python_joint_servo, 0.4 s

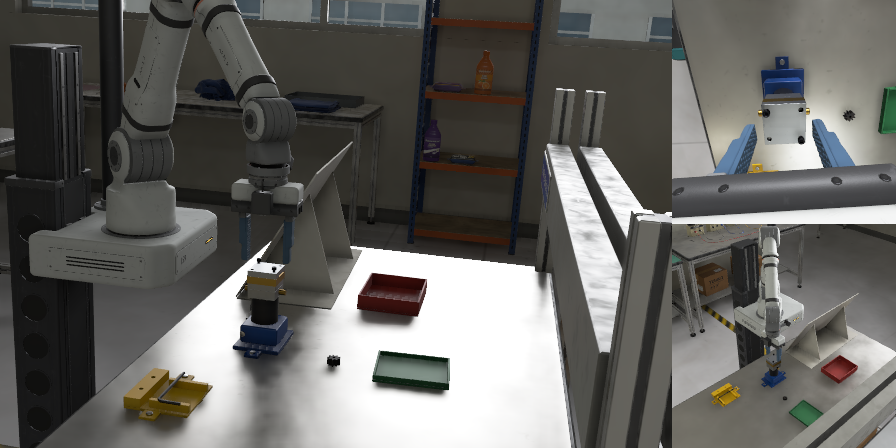R joints 40 20 113 0 45 48, 421 -303 958, 1 -1 -100, 100 3 1, 60. Torso joints 479. Base. Camera 761 -1538 1349, -17 95 -25, 98 19 5
arm.servo_j([0.699, 0.358, 1.979, 0.005, 0.793, 0.843])
arm.gripper.move(0.060)
torso.move(0.479)
base.move(0.000, 0.000, 0.000)

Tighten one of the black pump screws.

arm.servo_j([0.697, 0.347, 1.972, 0.000, 0.819, 0.546])
